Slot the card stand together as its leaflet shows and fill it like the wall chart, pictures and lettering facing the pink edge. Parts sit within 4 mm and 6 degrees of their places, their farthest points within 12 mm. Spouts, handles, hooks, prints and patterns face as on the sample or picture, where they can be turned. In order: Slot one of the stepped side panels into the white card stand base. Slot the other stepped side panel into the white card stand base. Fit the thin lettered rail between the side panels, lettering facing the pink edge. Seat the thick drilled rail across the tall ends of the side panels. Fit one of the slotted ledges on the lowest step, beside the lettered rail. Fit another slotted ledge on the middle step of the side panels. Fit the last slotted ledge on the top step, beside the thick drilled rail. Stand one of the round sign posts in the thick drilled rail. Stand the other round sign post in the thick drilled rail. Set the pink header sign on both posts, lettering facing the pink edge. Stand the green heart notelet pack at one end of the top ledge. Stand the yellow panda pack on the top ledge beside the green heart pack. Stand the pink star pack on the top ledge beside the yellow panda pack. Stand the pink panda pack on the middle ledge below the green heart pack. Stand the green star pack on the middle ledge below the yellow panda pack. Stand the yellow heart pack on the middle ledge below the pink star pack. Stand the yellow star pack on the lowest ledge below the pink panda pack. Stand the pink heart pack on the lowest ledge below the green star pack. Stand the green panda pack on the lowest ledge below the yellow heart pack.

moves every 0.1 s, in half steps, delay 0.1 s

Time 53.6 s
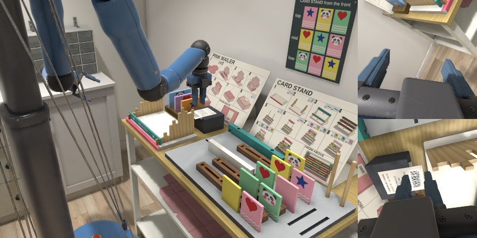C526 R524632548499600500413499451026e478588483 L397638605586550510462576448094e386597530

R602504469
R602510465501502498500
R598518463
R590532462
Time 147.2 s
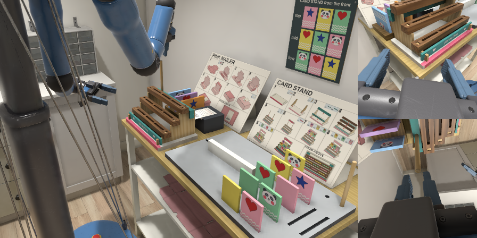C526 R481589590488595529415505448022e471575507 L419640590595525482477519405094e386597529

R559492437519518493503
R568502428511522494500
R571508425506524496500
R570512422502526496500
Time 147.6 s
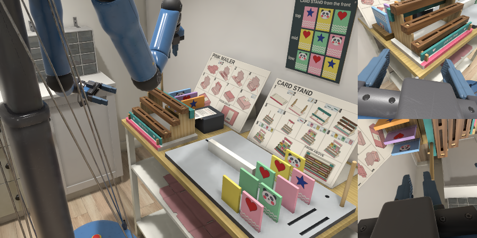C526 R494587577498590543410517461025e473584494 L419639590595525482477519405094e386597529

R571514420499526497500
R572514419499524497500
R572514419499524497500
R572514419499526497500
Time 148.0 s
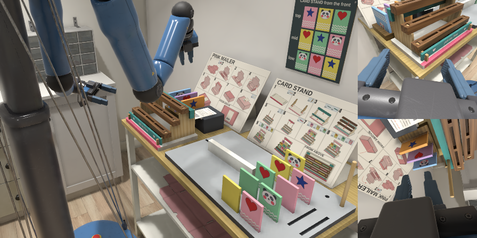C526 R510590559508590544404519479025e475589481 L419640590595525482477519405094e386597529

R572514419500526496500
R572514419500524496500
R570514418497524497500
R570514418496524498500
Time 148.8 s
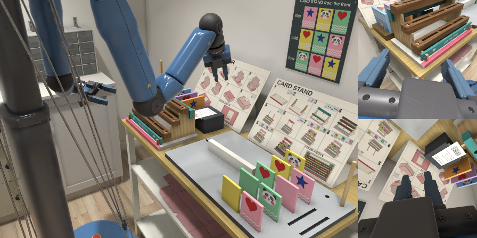C526 R540596525524590536403521514025e477593465 L419640590595525482477519405094e386597529

R568514419497522503500
R568514419498522505500
R569514417499524506500
R569514417499524508500
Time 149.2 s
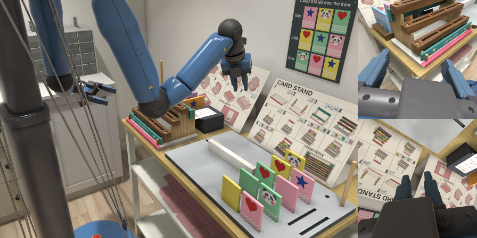C526 R558600504527592529407517533025e482592461 L419640590595525482477519405094e386597529

R568514419499524508500
R569512420501524507500
R570512420505524504500
R570514420504524500500
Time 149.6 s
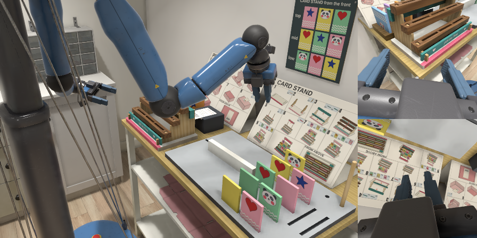C526 R573603486526593525414511549025e491590457 L419640590595525482477519405094e386597529

R569514420505524498500
R569512421508522497500
R569512420508522497500
R569512420506524496500
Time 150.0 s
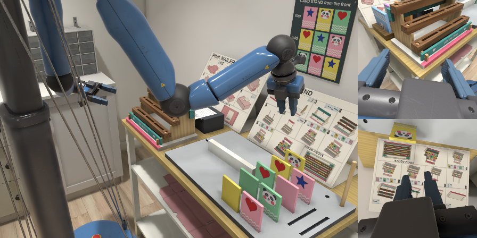C526 R587606470530592524423508563025e499586451 L419640590595525482477519405094e386597529

R570512422506524496500
R570512422509522495500
R571514420509522495500
R569518421509522495500
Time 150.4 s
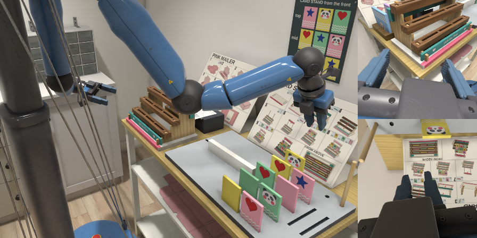C526 R605609450537590524437505577025e507581444 L419640590595525482477519405094e386597529

R567522425509520495500
R558526434508516497500
R547530449505510498500
R530530468
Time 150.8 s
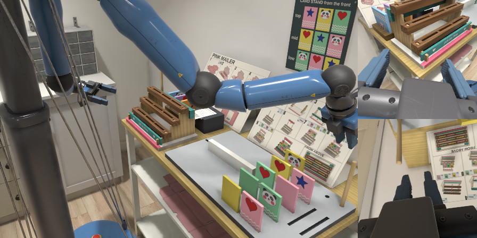C526 R619614433542587525449500586025e517572436 L419640590595525482477519405094e386597529

R516526485
R506514496
hold
R499500502
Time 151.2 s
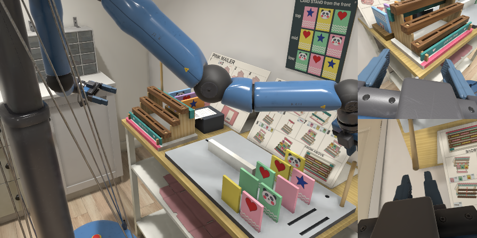C526 R623620428543587525451500587025e521568433 L419640590595525482477519405094e386597529

hold
hold
hold
R500510500
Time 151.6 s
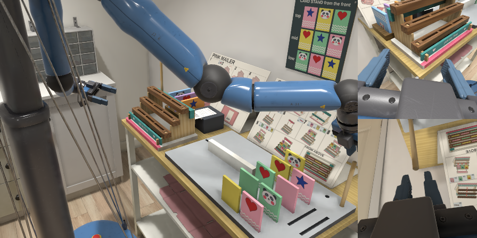C526 R624620428543587525451500587025e521568434 L419640590595525482477519405094e386597529

R500524500
R500534500
R498540499
R500536500
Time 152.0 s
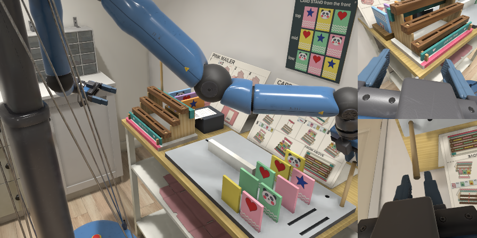C526 R624625428543587525451500587025e521567433 L419640590595525482477519405094e386597529

R500524500
R500510500
hold
R500498500
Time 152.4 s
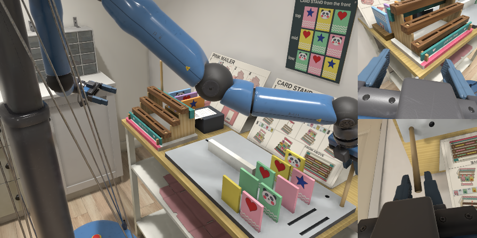C526 R623631428543587525450500587025e522567433 L419640590595525482477519405094e386597529

R500498500500502500482
R500500500
hold
hold
hold
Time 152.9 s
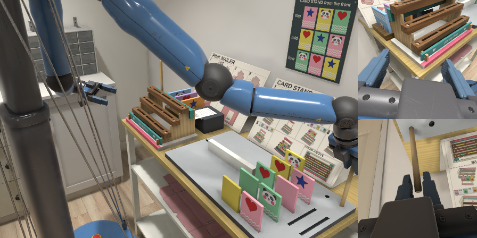C526 R624630428543587524451500587021e522567433 L419640590595525482477519405094e386597529

hold
R498496499
R500488500500500500496
R500476500
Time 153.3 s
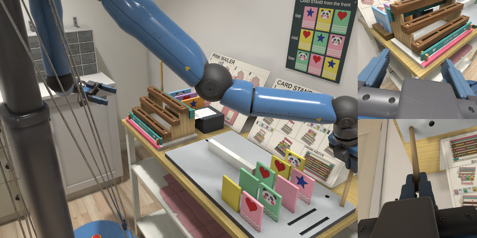C526 R623630428543587524451500587010e521567433 L419640590595525482477519405094e386597529

R499460502
R496446505
R484430515500498500500
R472420529500496500500
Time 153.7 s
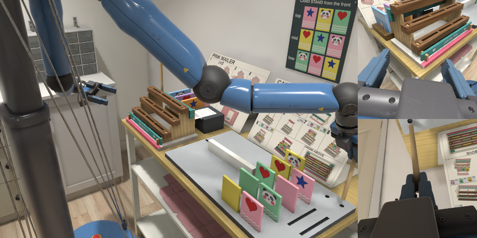C526 R623620429543587524451500587010e520568434 L419640590595525482477519405094e386597529

R454428547500490500500
R441440563500484500500
R433456575502480501500
R430470578501480503500
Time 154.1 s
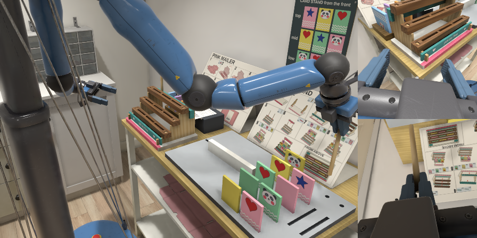C526 R614606438542587527445501584010e513576438 L419640590595525482477519405094e386597529

R427480579499478502500
R426486581500478500500
R426490581502478501500
R424490580502478501500
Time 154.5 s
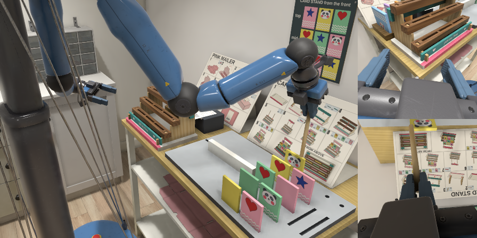C526 R598601455538587533433501574010e504583445 L419640590595525482477519405094e386597529

R424490580502478501500
R423492582502478501500
R425492582499478502500
R425490582499478502500
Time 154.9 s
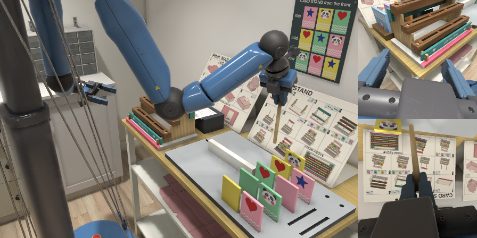C526 R579598475531587539421501561010e494589450 L419640590595525482477519405094e386597529

R424490580502476501500
R424490580503476499500
R426490581503478497500
R426490581503478497500
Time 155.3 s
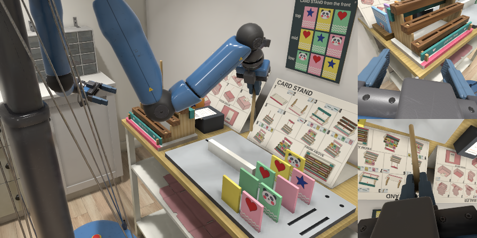C526 R564596491525587543412501548010e486592455 L419640590595525482477519405094e386597529

R424490580502478496500
R424490580501478498500
R425488578502478501500
R425488578502480501500
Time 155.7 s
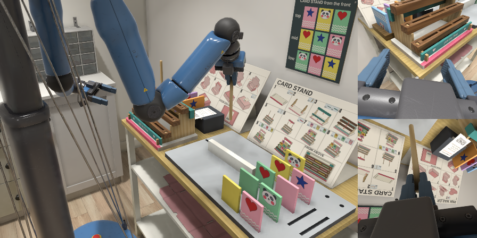C526 R545593511519586548405503531010e478594459 L419640590595525482477519405094e386597529

R425490578502478501500
R425490578501478503500
R425490578502478501500
R425492578502478501500
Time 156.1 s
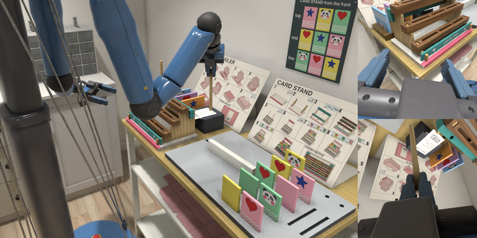C526 R530591526511586551402502518010e474594463 L419640590595525482477519405094e386597529

R425496578502478501500
R428500577502480501500
R436510568500484500500
R449518554499490502500
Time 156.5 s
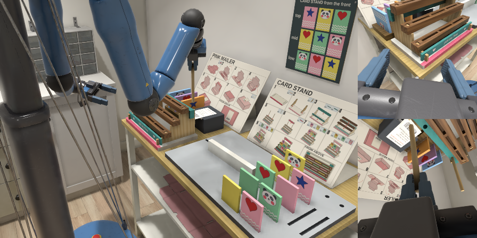C526 R512591545502585552400502500010e472594468 L419640590595525482477519405094e386597529

R468520532498496504500
R485520513496500505500
R497512503497500503500
R500504500
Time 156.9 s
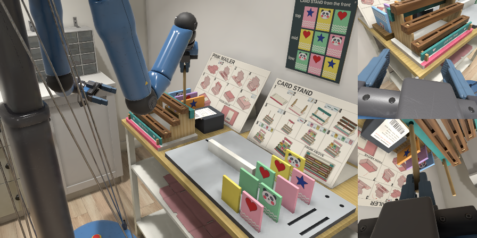C526 R506595551498587550400500497010e470593470 L419640590595525482477519405094e386597529

hold
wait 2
R500500500
R502502501
R502506501
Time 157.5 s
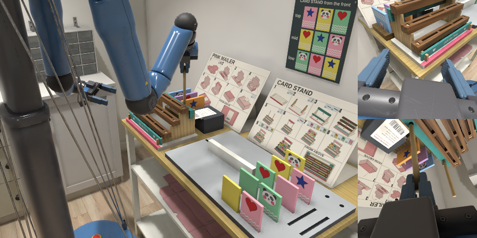C526 R506596551498587550400500497010e470593470 L419640590595525482477519405094e386597529

R500508500
R498510499
R498510499
R500510500
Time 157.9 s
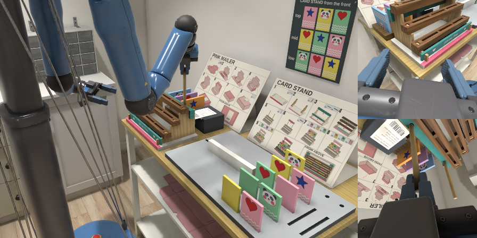C526 R506598551498587550400500497010e470594469 L419640590595525482477519405094e386597529

R500514500
R502520501
R502518501
R502518501
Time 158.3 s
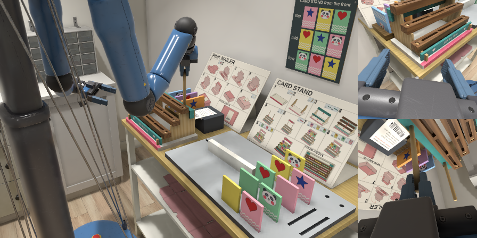C526 R506599551498586550400500497010e469594468 L419640590595525482477519405094e386597529

R500520500
R499520502
R499522502
R499522502
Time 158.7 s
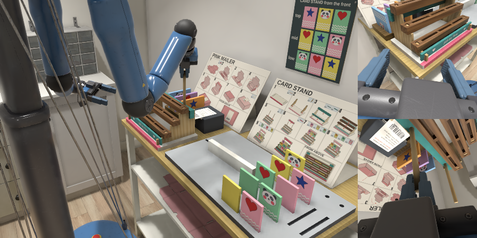C526 R505601551499586550400500497010e468594467 L419640590595525482477519405094e386597529

R500520500
R500516500
hold
R499516502
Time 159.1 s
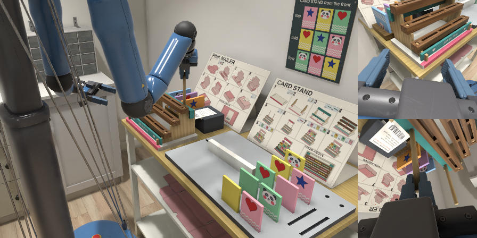C526 R505602551499586551400501497010e468594467 L419639590595525482477519405094e386597529

hold
R499514502
R500508500
R500502500497500501512
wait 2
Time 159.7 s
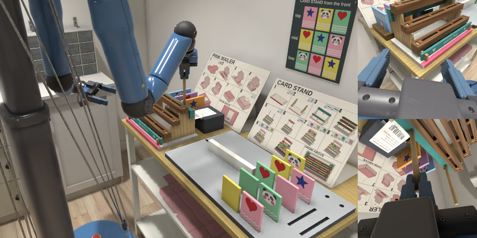C526 R505602551499586550400500497010e468595467 L419640590595525482477519405094e386597529

hold
R499494497
R500482500
R500466500
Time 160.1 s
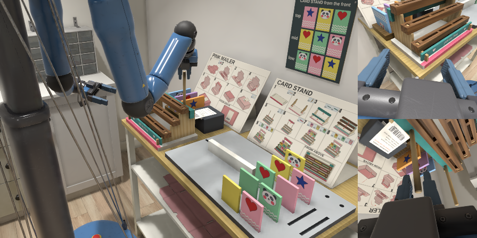C526 R505602551499587550400500497022e468594467 L419639590595525482477519405094e386597529

R500448500503500499500
R503438497505500498500
R514456484507498494500
R526482466509498491503
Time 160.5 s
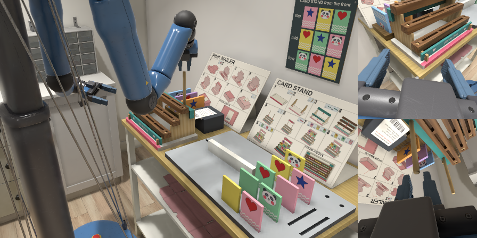C526 R506592551499586551400501497022e471593471 L419640590595525482477519405094e386597529

R539512443502496486500
R549534426493492481507
R550546424483490479500
R545548430475490478503
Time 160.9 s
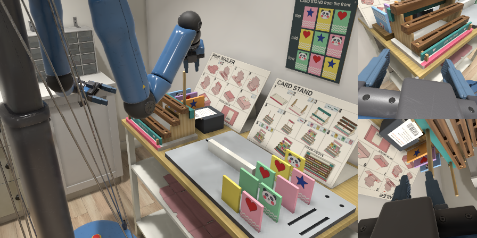C526 R512592542505584553401510494029e469595464 L419640590595525482477519405094e386597529

R539544439471488478500
R536542444469488481500
R534542445468490483500
R532540444467490485500
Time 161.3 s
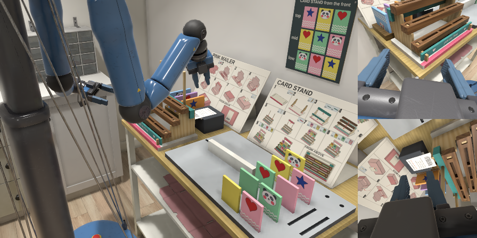C526 R523603525516592535405524480032e467596460 L419640590595525482477519405094e386597529

R532538444466488487500
R534538445466488489500
R533540447466490489500
R531540446465490491500
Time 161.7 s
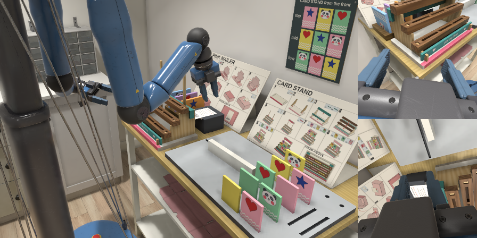C526 R530611514523596516410527467032e466596459 L419640590595525482477519405094e386597529

R534544441465488495500
R536548435464490497500
R538556431465490504500
R538562431469492510500
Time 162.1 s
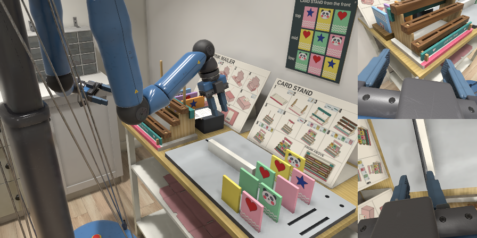C526 R538622499528595488415519451032e465596458 L419640590595525482477519405094e386597529

R534562439477494512500
R528558453486496511500
R518546471494500508500
R507532485498500504500
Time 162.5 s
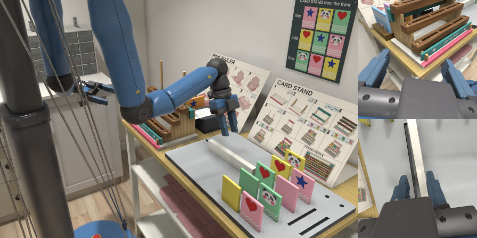C526 R546636486521594473417502445032e468596458 L419640590595525482477519405094e386597529

R502516495
R499504497500500500500
hold
hold
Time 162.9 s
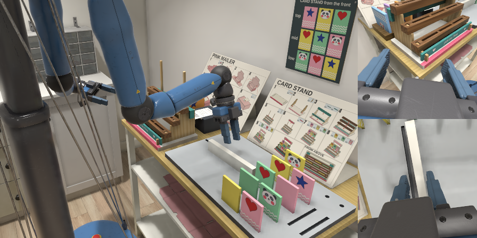C526 R547640484519594472417500445032e469596458 L419640590595525482477519405094e386597529

hold
R499500502
Re500488500 L500500500e498488505
R500500500e500476500 Le497476512
R500502500e498470499 L500502500e496470514
Re498468499 Le495468515
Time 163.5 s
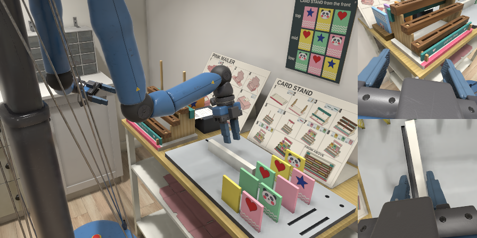C526 R547640484519594472417500445032e468593458 L419639590595525482477519405094e385594530

Re498464499 Le494464517
R500500500e500464500 Le494464519
Re500466500 L500500500e494466517
R500498500e500470500 Le494470517
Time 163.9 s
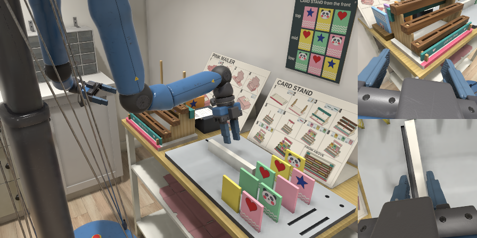C526 R547641484519594472416500445032e468585458 L420640590595525482477519405094e384586534

Re502476501 Le496476514
R500498500 L500498500
hold
hold
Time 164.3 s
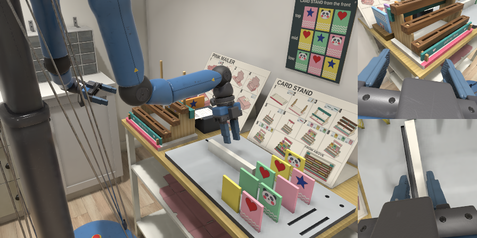C526 R547641484519594472417500445032e468580458 L420640590595525482477519405094e383581537

hold
hold
R498500504 L495500502
R494500513 L489500506 B501497497
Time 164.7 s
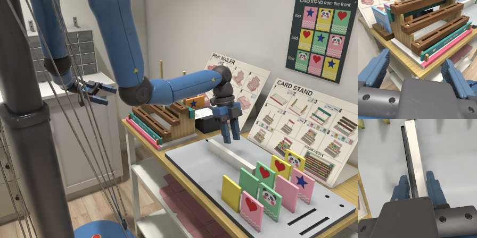C526 R547640484519594472417500445032e468581458 L420639590595525482477519405094e384581537

R489498524500498500500 L480498511498498499500 B501494493
R488500532500496500500 L472498514500496500500 B501491490
R486502537500494500500 L467498516502494501500 B500489488
R481500540500494500500 L464498517500494500500 B500487487
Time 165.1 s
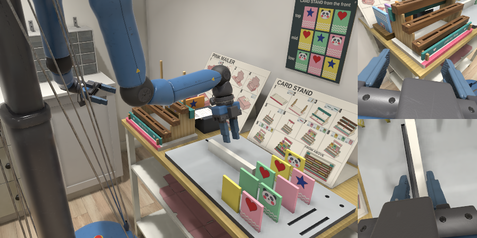C526 R547640485519594471416500445032e470580456 L419640591595525482477519405094e385581538

R481500540500496500500 L463500517499496502500 B501487486
R482498538500496500500 L465500518499496502500 B501488487
R484498535500496500500 L472500517500496500500 B500490490
R490500526502496501500 L478500513 B500493493
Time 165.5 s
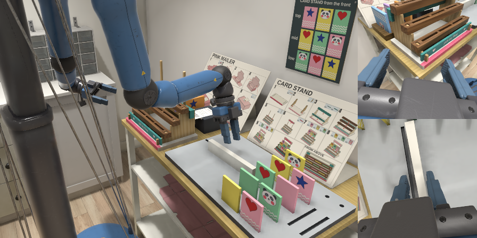C526 R547640484519594471416500445032e473580452 L420639590595525482477519405094e389581540

R493498512 L486500508500498500500 B501497496
R496498505
hold
hold
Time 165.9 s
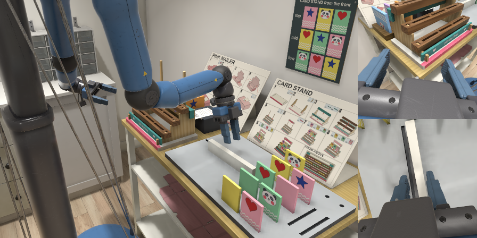C526 R547641484519594472416500445032e474580450 L420639591595525482477519405094e390580540

hold
hold
hold
R501506498
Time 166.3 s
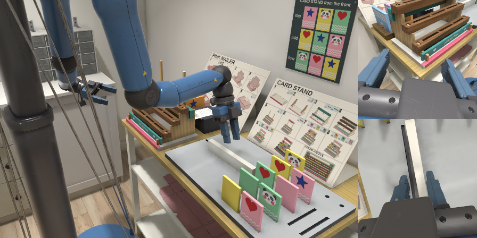C526 R547640484519594472416500445032e474580450 L420640591595525482477519405094e390580540

R501514498
R501526498
R499532497
R498530499
